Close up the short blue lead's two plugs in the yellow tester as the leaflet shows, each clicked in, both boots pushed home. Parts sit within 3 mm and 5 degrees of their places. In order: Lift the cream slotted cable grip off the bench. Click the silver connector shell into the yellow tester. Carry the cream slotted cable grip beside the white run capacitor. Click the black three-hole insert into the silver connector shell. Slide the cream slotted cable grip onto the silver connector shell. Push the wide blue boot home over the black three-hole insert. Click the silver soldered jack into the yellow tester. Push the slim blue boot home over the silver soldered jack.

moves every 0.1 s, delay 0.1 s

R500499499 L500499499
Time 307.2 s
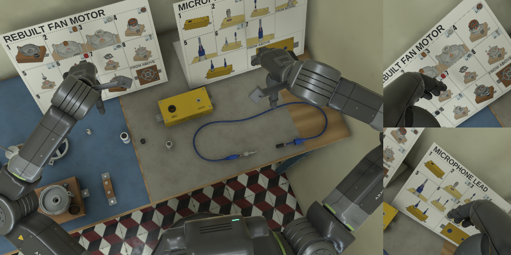C571 R539690346500600500472500596096t515488623i521606624m504606625r487607622l472604602e614679307 L433707349500600500528500404096t515512623i521394624m504394625r487393622l472396602e393695273

Rm500498500
Ri498500500m500481499r500489501l500498501
Ri496500500m500456485r500458494l502476507
Ri495500500m502446462r502437467l506446496
Rm502461457r503451448l507440468
Ri498500500m502484471l505464455
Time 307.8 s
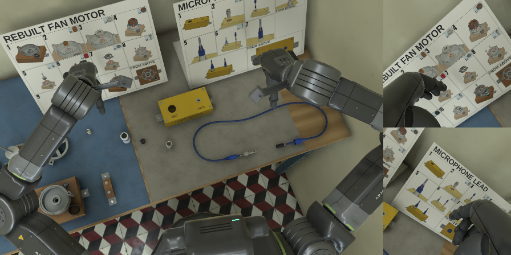C571 R539690346500600500472500596075t515488623i516605624m505551598r489548601l476560605e614679307 L433707349500600500528500404096t515512623i521394624m504394625r487393622l472396602e394695273

Rl501491466
Rm500499494l500501485
Rm500500495r500501495
Rl500500497 Lm500502500
Li498500500m500519499r500511501l500502501
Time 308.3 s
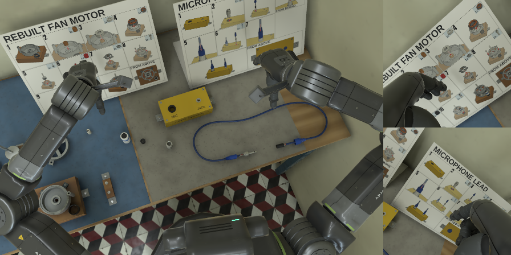C571 R539690346500600500472500596072t515488623i515606624m506543575r490540568l479539561e614679307 L433707349500600500528500404096t515512623i521394624m504394625r487393622l472396602e394695273

Li496500500m500544485r500542494l502524507
Li495500500m501554462r502563467l506554496
Lm502539457r503549448l507560468
Li498500500m502516471r502521458l504536455
Lm501503489l501509466
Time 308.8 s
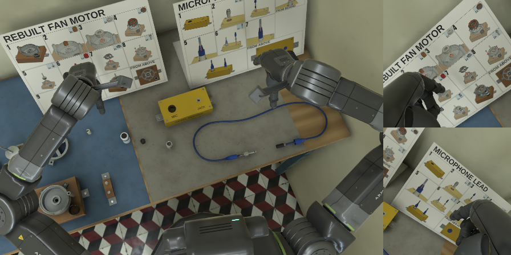C571 R539690346500600500472500596072t515488623i515606624m506544574r490540566l478539559e614679307 L433707349500600500529500404072t515512623i516396624m505455584r490460579l478460585e394695273

Lm500501494l500499488
Lm500500495r500499495l501500495
R491510496t500506502i500495502 Lr500499496l501500497
R477527492t500511502i500489502 Ll500499497
R467536485497500502500t500511501i500489501
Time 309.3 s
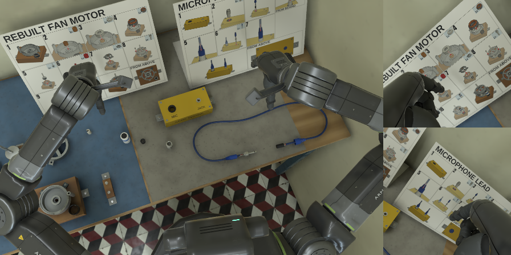C571 R538692346500600500472500596070t515489623i515604624m506544574r490540566l478539559e614679307 L433707349500600500528500404072t515512623i515394624m506456574r490460567l479462561e394695273

R464535479492500505500t500510499i500488496
R465525468484501511500t500508495i500490491
R466513457475503517500t500510490i500488484e496504506
R467500451469504521500t501512483i501489486
R468492450466505521500t500510487i501490492
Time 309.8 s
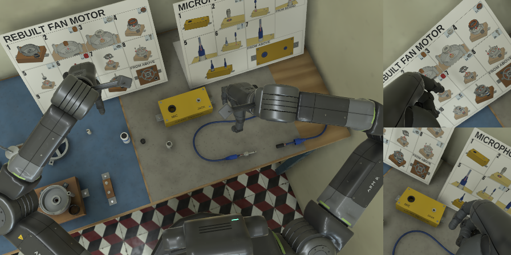C571 R517707328481594472472522594037t516510617i516580612m506544574r490540566l478539559e609682313 L433707349500600500528500404072t515512623i515394624m506456574r490460566l478461560e394695273

R469485453465507520500t500511492i500497498
R470478456465508519500t500506498i500496500
R472471461465509518500t501504499e499505503
R475466466464510517500
R477462473464511516500t500502500i500499500
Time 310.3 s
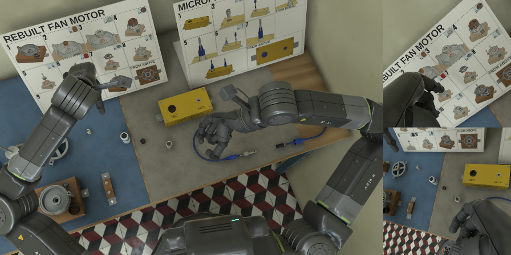C571 R500696304447549431469565570020t517522607i517572608m506544574r490540566l478539559e607685315 L433707349500600500529500404072t515512623i515394624m506456574r490460566l478461560e393695273

R478459479464512515500t500499500i501497499
R480458486464512514500t500506498i501491497m500500497r500500498l501501498
R482456492464512513500t500501499i500498499m501500500r500501500l501500500e498503502
R484456500464513512500t500500501i499503501m500500501r500500501e500502501
R486457506464513512500t500498501r500500501l500500501e499502501
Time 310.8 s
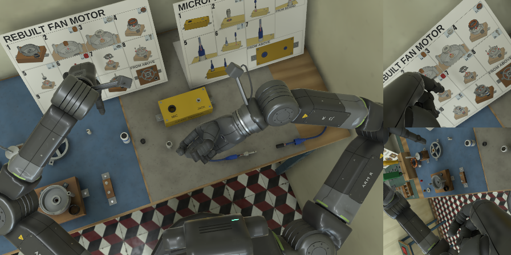C571 R489674296428492431462587530014t517526605i518566606m506543572r490540565l479539558e606687317 L433707349500600500528500404072t515512623i515394624m506456574r490460566l478461560e394695273

R489459512463513512500e500502500
R491462518464513511500i500501500
R493463524464514511500
R496465528465514511500
R500468534466514513500
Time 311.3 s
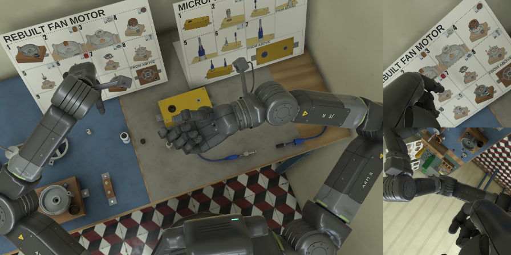C571 R482650307423440479443580478018t517524606i517571608m506544574r490540566l479539559e606687317 L433707349500600500528500404072t515512623i515394624m506456574r490460566l478461560e394695273

R504469540466516515500
R508473544468517516500
R513477546469517517500
R517483545469516518500
R520488544468514519500
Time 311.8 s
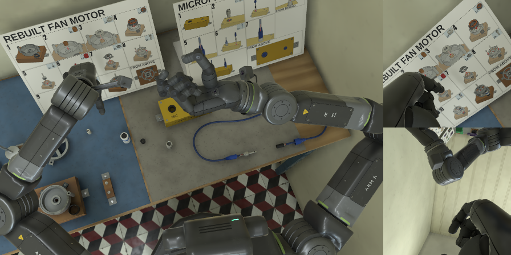C571 R486636330443426536419544461018t517524606i517571608m506544574r490540566l479539559e607682314 L433707349500600500528500404072t515512623i515394624m506456574r490460566l478461560e394695273

R520496541467512518500
R520503538466510518500
R520510533466508518500
R519516530466507518500
R518521528466508518500
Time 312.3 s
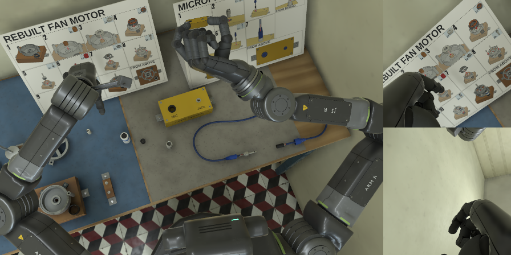C571 R499638356479456588406486470018t517524606i517571608m506544574r490540566l479539559e607682314 L433707349500600500528500404072t515512623i515394624m506456574r490460566l478461560e394695273

R517526525465508517500
R516531521465507517500
R516535516465508517500
R514539511465509516500
R512542506465509515500e497500502
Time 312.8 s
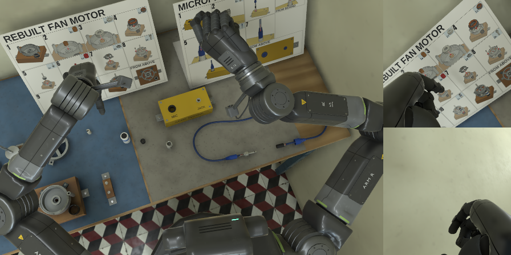C571 R509657368498516599415448507018t517524606i517571608m506544574r490540566l479539559e606684316 L433707349500600500528500404072t515512623i515394624m506456574r490460566l478461560e394695273

R511545500464509514500
R510545493465510513500
R508547487464511511500
R507547481463511510500e496501503
R507545474463511509500e497501502
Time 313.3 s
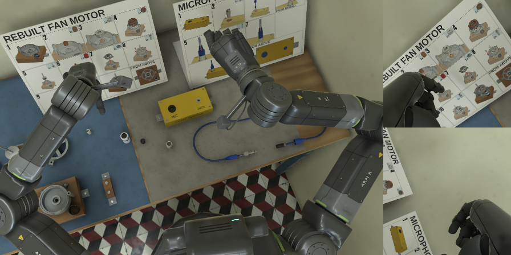C571 R514685365502574567435450557018t517524606i517571608m506544574r490540566l479539559e604686317 L433707349500600500528500404072t515512623i515394624m506456574r490460566l478461560e394695273

R507543468463512507500e499502502
R506540462463512505500
R506536456463512504500
R505524465472509502500
R502509483487504500500
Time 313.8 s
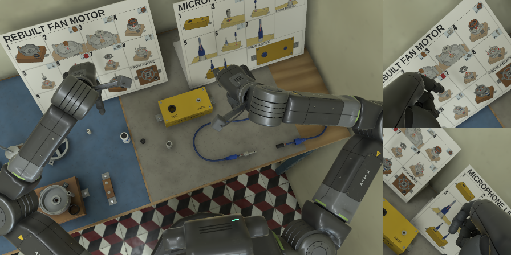C571 R518708344500600506455494589018t517524606i517571608m506544574r490540566l479539559e604687318 L433707349500600500529500404072t515512623i515394624m506456574r490460566l478461560e393695273

hold
hold
R500499500500500500500
hold
B500501499
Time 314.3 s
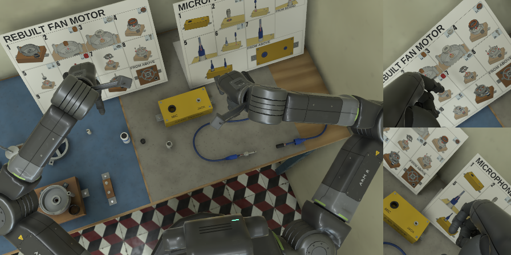C571 R518709341500600500457500590018t517524606i517571608m506544574r490540566l479539559e603687319 L433707349500600500528500404072t515512623i515394624m506456574r490460566l478461560e394695273

B498504490
B495510476
B492517460
B489523448
B488528438
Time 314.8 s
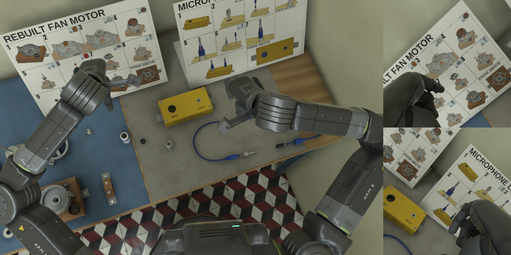C571 R524709337500600500465500594018t517524606i517571608m506544574r490540566l479539559e606687309 L441707352500600500520500402072t515512623i515394624m506456574r490460566l478461560e394695277

B487530432
B487530431
B487529434
B489526441
B491521452
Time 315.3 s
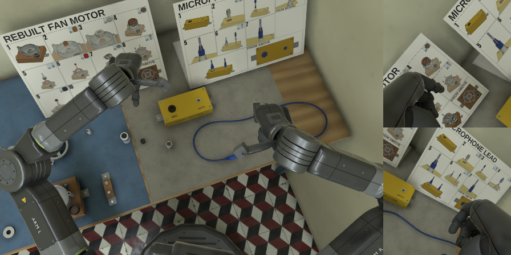C571 R537709321500600500487500599018t517524606i517571608m506544574r490540566l479539559e611688273 L459707355500600500497500400072t515512623i515394624m506456574r490460566l478461560e398695295

B493516465
B496509479
hold
hold
hold
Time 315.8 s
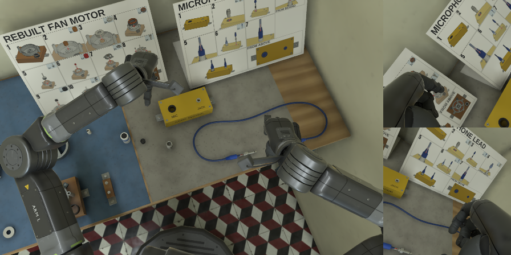C571 R542709313500600500499500600018t517524606i517571608m506544574r490540566l479539559e610688257 L469707355500600500486500401072t515512623i515394624m506456574r490460566l478461560e401695303

hold
hold
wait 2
R500499499
hold
hold
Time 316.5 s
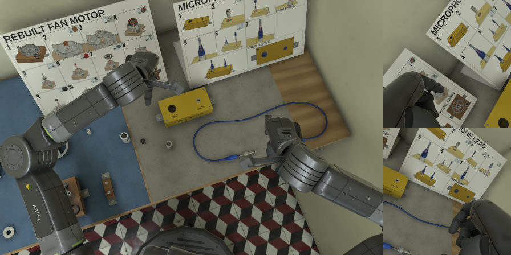C571 R543709313500600500498500600018t517524606i517571608m506544574r490540566l479539559e611688257 L469707355500600500486500401072t515512623i515394624m506456574r490460566l478461560e401695303

R482511503500496500500 L493505497498510500500t500495501i500504501
R464523507500492500500 L486512495496520500500t500490502i500510502
R455529509500491500500 L482515496494524499500t500488501i500512501
R455528509500491500500 L482515496494525499500t500489499i500513495
R457528508500491500500e477508527 L483514495495525500500t500490494i500511491
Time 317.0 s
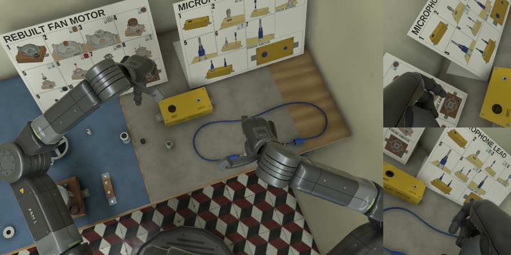C571 R531717316500600500489500599018t517524606i517571608m506544574r490540566l479539559e605690265 L464712354499600494463494407057t515503625i515405626m506456574r490460566l478461560e395700300

R458528508501490500500e477508525 L484514494495525500500t500489488i501512484
R458528508501490501500 L485514494494525499500t501489484i501511487
R458528508500491501500 L485515495494524500500t501490488i501510493
R458528508500491501500 L485514495495524500500t501488493i501510498
R459528508501491500500 L485515494495524500500t501490498i501505500
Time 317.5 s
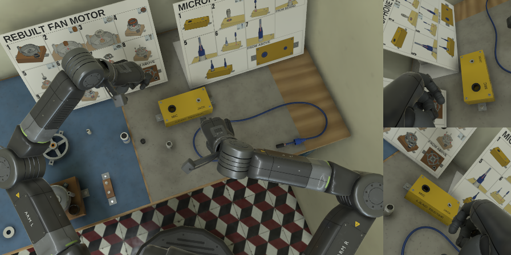C571 R505734321500600499471501596018t517524606i517571608m506544574r490540566l479539559e591695279 L455721351494599485423486438026t517483608i517427608m506456574r490460566l478461560e390707298

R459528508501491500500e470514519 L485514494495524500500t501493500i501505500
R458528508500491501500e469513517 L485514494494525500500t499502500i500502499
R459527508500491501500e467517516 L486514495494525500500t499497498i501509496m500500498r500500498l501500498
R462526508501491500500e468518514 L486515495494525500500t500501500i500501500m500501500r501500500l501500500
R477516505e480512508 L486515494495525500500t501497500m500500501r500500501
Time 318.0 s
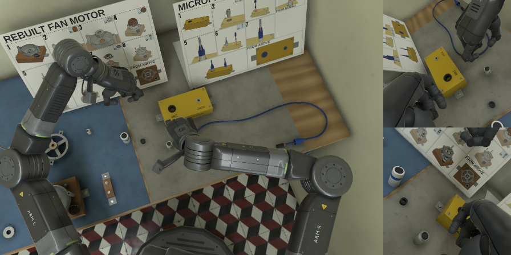C571 R482750326501600499455501589018t517524606i517571608m506544574r490540566l479539559e574703290 L446729348487597479404482480013t516474606i518437606m506456573r490460565l479461559e391711298

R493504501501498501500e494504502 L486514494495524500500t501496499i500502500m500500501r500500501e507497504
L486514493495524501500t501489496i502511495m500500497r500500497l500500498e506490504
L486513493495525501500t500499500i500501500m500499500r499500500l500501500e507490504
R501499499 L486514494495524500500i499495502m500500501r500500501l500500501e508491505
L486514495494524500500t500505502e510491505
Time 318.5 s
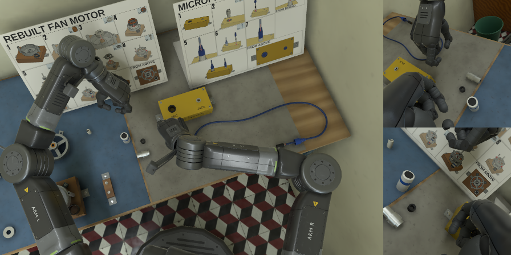C571 R479753327500600500452500588018t517524606i517571608m506544574r490540566l479539559e569706291 L437738345476595478405482527006t518469605i518439606m506456573r490460565l479461559e394710300

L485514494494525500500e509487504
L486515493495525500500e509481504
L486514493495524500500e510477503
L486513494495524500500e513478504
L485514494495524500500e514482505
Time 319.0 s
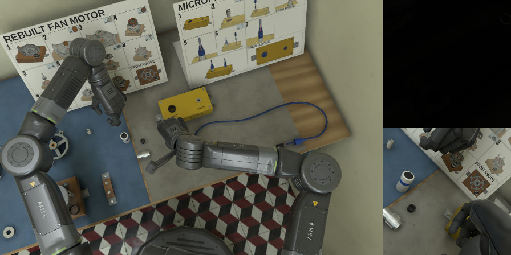C571 R478753327500600500452500588018t517524606i517571608m506544574r490540566l479539559e569705291 L430745343468593480424487564012t518472606i517434607m506457574r490460566l479461560e398701302

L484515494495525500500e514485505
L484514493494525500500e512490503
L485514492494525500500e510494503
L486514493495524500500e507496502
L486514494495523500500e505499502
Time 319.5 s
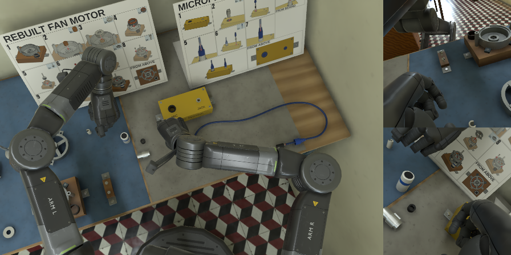C571 R478753327500600500452500588018t517524606i517571608m506544574r490540566l479539559e569705291 L420754340460591488465497593012t518472606i517434607m506457574r490460566l479461560e403694303

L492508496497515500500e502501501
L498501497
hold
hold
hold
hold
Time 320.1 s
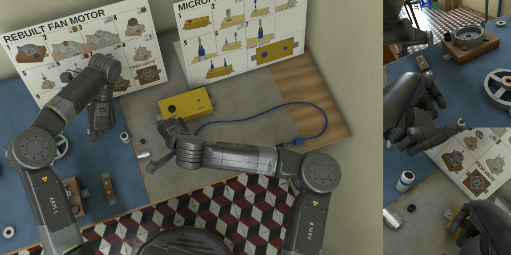C571 R478753327500600500452500588018t517524606i517571608m506544574r490540566l479539559e569706291 L417757339459591492481500598012t518472606i517434607m506457574r490460566l479461560e403693303

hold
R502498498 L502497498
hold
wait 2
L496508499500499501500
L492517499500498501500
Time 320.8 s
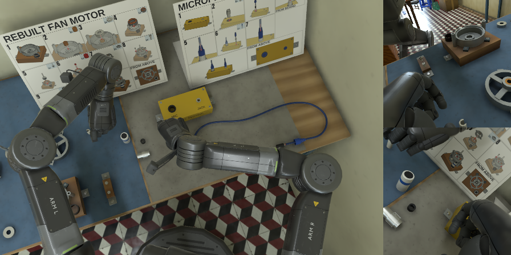C571 R479752327500600500452500588018t517524606i517571608m506544574r490540566l479539559e569706291 L417757339459591492481500598012t518472606i517434607m506457574r490460566l479461560e403693303

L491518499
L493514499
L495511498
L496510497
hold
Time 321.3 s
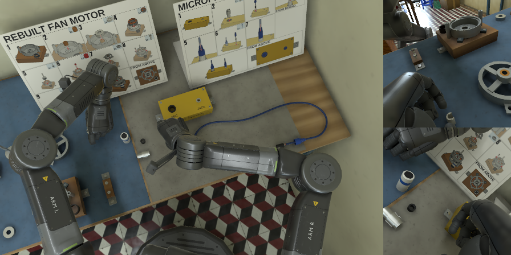C571 R479753327500600500452500588018t517524606i517571608m506544574r490540566l479539559e569706291 L413766339458590491480500598012t518472606i517434607m506457574r490460566l479461560e402698303

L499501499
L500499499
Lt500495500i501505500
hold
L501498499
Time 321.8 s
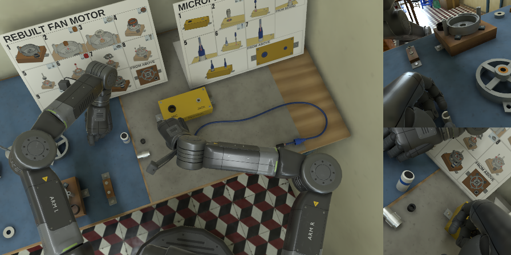C571 R479752327500600500452500588018t517524606i517571608m506544574r490540566l479539559e569706291 L412768339458590491480500598008t518470606i518437608m506457574r490460566l479461560e401699303

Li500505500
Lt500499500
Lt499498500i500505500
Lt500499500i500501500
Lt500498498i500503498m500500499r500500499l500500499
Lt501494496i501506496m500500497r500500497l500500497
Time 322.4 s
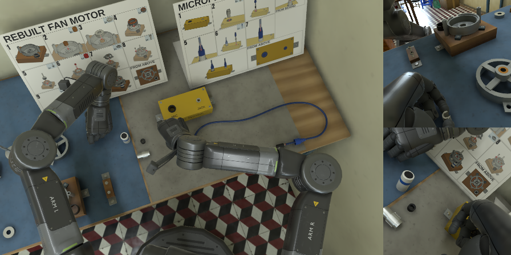C571 R479752327500600500452500588018t517524606i517571608m506544574r490540566l479539559e569706291 L412767339458590491480500598002t517467607i518442608m506457574r490460566l479461560e401699303

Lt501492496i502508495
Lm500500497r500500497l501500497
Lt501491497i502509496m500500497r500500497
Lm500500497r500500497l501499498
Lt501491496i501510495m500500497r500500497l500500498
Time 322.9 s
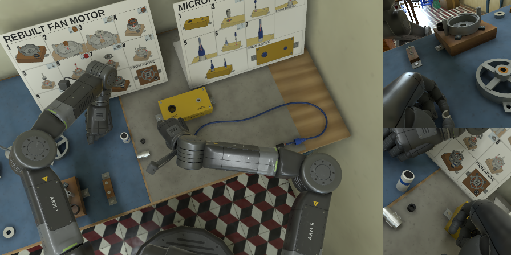C571 R479753327500600500452500588018t517524606i517571608m506544574r490540566l479539559e569706291 L412767339458590491480500598001t518466606i519443608m506457570r490460562l479461556e401699303

hold
R497500498499502504500t500501500i500499500 L501490499m500500497r500499497l500500498
R492503496497504512500t501506498i501494498m500500498r500500498l500500499 L501475499e500488498
R488506493496505518500t500502500i500498500m501500500r499500500l500500501 L503465496500497499500m500500497l500499498e498482496
R488507492496506519500t501506498i501495498m500500498r500500498l500500499 L506466492500492499500m500499498r499499499e497482495
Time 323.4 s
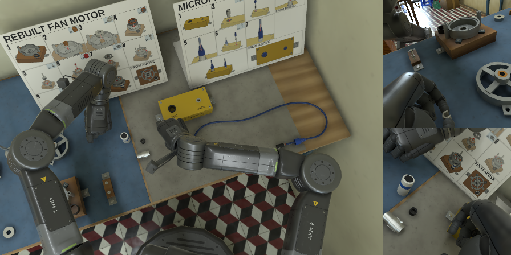C571 R477753327492600498454498589015t517525606i517569607m506544574r490540566l479539559e570708291 L412763339458590492480500598001t518466606i519443608m506457565r491459558l479460553e401696303

R487508492496506519500t500498501i500502501m500500501r500500501l500500501 L508470489500486498500e494485494
R486507493496506520500 L510475487500480497500e490487491
R487507493496506520500 L512478485499476496500m500499499r500499499l500499499
R487507493496506519500 L513478483499475496500
R490507494496504515500 L513479482500474496500
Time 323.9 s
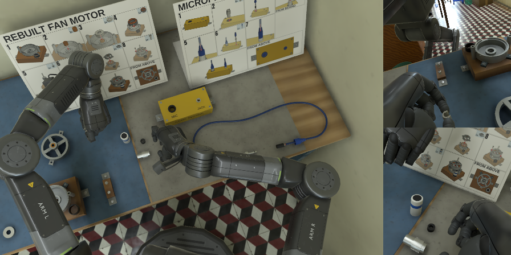C571 R468757323458590494466491594015t517526606i517569607m506543574r490540566l478539560e575724288 L417748333467592481453501588001t518466606i519443608m506455563r490458557l478459552e395688298

R495503496498502508500 L513479482500475496500e473501482
L513479483500475496500e472504480
R501498499 L512481484500475496500e472508480
L512483486500474496500e473506477
L511486488499475496500e476505477
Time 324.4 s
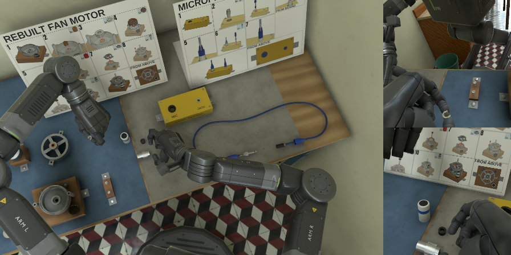C571 R464759321445583492471490595015t517525606i517569607m506543574r490540566l478539560e575732286 L424738324485594469418506557002t518466606i519443608m506455562r490458556l478458551e381688287

L510488490499475495500e476510477
L509491492500475495500e476514476
L508493495500475496500
L508496497500475496500
L507499499500475496500
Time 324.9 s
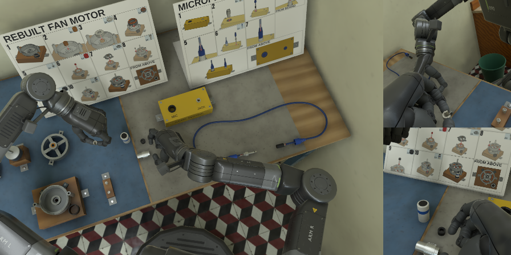C571 R464759322445583492471490595015t517525606i517569607m506543574r490540566l478539560e576731286 L430732319508594467402513515002t518466606i519443608m506455562r490458556l478458551e368693274

L506501502500475496500
L505503504500475496500
L504506505501475496500
L504508507501475496500
L503510510500475496500
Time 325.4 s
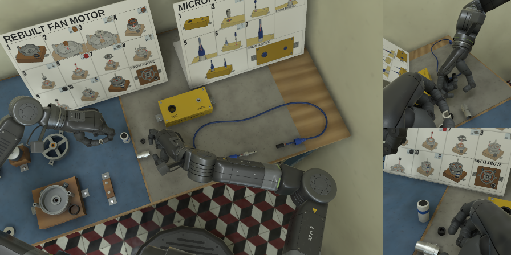C571 R465759322445583492471490595015t517525606i517569607m506543574r490540566l478539560e576731286 L434734321528593475407520469002t518466606i519443608m506455562r490458556l478458551e360700261

L503513512500475496500
L503514512500475496500
L503514512500475496500
L503514512500475497500
L503514512501475497500
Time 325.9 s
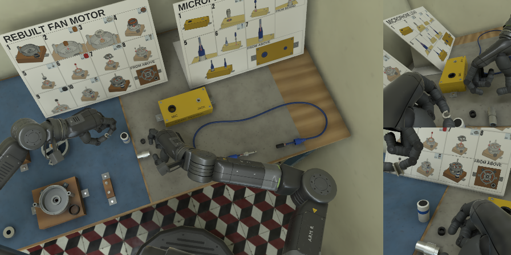C571 R465759322445583492471490595015t517525606i517569607m506543574r490540566l478539560e576731286 L435741329543590491433526431002t518466606i519443608m506455562r490458556l478458551e356706252

L503514512501475497500
L503510508500481497500
L503503503500490498500
hold
hold
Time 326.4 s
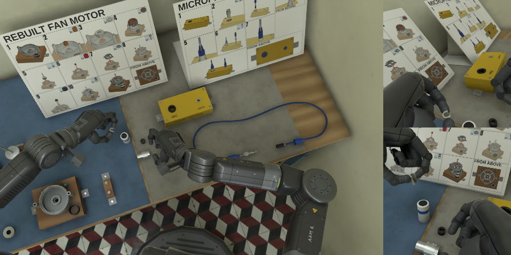C571 R465759322445583492471490595015t517525606i517569607m506543574r490540566l478539560e576731286 L437747335548587508463529412002t518466606i519443608m506455562r490458556l478458551e355708249

hold
R495508498
R490516498
R489517498500501500500
R492513498
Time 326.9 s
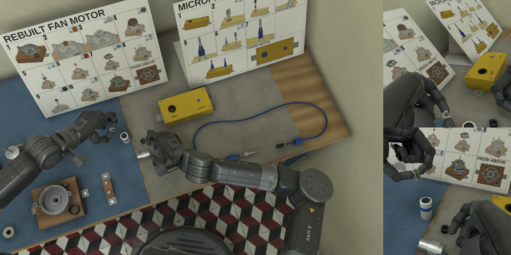C571 R462762321445583492471490595016t517525606i517569607m506543574r490540566l478539560e573734286 L437747335548587509463529411002t518466606i519443608m506455562r490458556l478458551e355708249

R493512498
R494510498
L501499499
R500501499
R501499499
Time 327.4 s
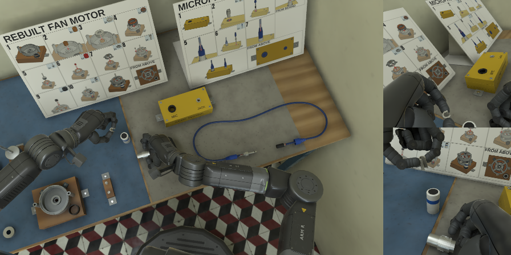C571 R458769321445583493472490596016t517525606i517569607m506543574r490540566l478539560e570739286 L437747335548587508463529411002t518466606i519443608m506455562r490458556l478458551e355708249

Rt500505500i500495500
hold
Ri500495500
Ri500495500
Rt500501500i500495500
Ri500499500
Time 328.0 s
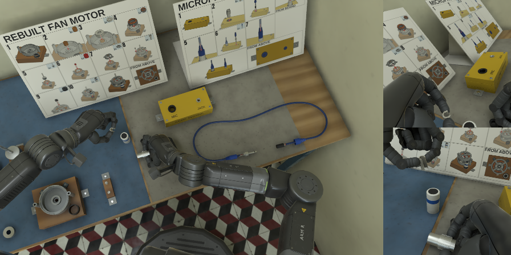C571 R458769321445583493472490596008t517530606i518563608m506543574r490540566l478539560e570739285 L437748335548587508463529411002t518466606i519443608m506455562r490458556l478458551e355708249

Rt500500499i500499499r500500499l500500499
Rt501503498i501497498m500500497r500500497l501500497
Rt501504497i501494497
Ri501495498m500500497r500500497l501501497
Rt500505499i501493498m500500497r500500497
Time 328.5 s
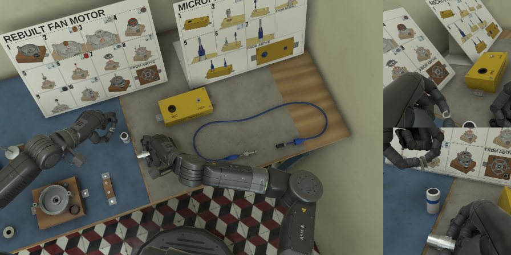C571 R458769321445583493472490596006t518531605i518561607m506544572r490540564l479539557e570739285 L437748335548587508463529411002t518466606i519443608m506455562r490458556l478458551e355708249

Rm500500497r500500497l500500498
Rm500500497r500500497l500500498
Rt500505498m500500497r500500497l500500498
hold
R501491499t500510495i502489494m500501497r500501498l500501498e500492504
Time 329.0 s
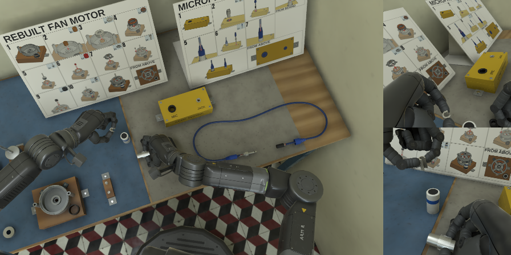C571 R458768321445583493472490596005t518532606i518561608m506544568r490540560l479540554e570739286 L437747335548587508463529411002t518466606i519443608m506455562r490458556l478458551e355708249

R501477499t502517491i504483489e500484507
R501469501502499498500t502520489i504480487e499478508
R503471504504498496500t502521488i505479486m500500499r499501499l500501499e498476508
R505478508506496492500
R507485511510494487500r500501499
